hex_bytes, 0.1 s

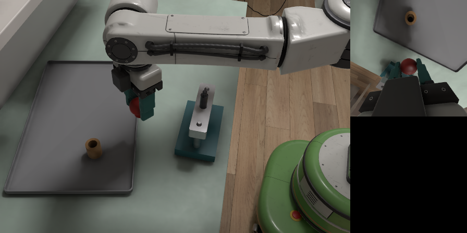R -60 537 480, 0 100 -1, -63 0 78, 42. Base. Camera 647, 2 76 64, 100 -2 0

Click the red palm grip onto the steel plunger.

74F781762800800800A98800800800
